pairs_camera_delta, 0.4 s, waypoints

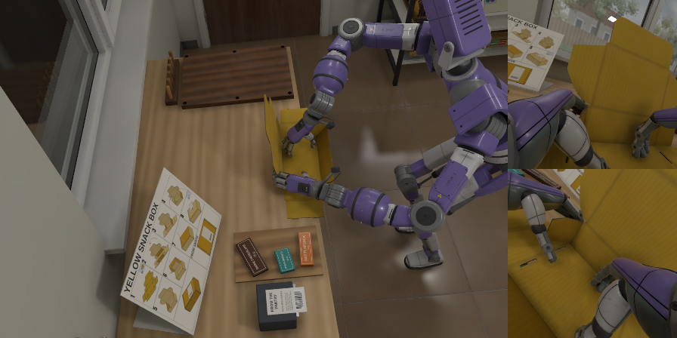R 179 -73 1806, 19 56 81, -94 35 -2, 73, tips 15 4 124, 21 94 126, 4 89 125, -12 91 122. L 130 15 1723, -22 -31 93, 97 1 23, 90, tips 15 6 125, 20 -99 125, 4 -100 126, -12 -100 122. Base. Camera 1429, -7 -60 -80

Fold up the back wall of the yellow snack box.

R: position x=+5 y=+5 z=+10 rotation rx=+0.7 ry=+1.7 rz=-1.4 grip=+4 thumb thumb_x=+0 thumb_y=+0 thumb_z=+0 index index_x=+0 index_y=-3 index_z=+0 middle middle_x=+0 middle_y=+8 middle_z=+1 ring ring_x=+0 ring_y=+0 ring_z=+0 | L: position x=+7 y=+7 z=+15 rotation rx=-1.7 ry=-6.9 rz=+7.7 grip=-4 thumb thumb_x=+0 thumb_y=-1 thumb_z=+0 index index_x=+2 index_y=+8 index_z=+2 middle middle_x=+0 middle_y=+0 middle_z=+0 ring ring_x=+0 ring_y=+0 ring_z=+0 | base forward=+0 left=+0 turn_left=+0.0
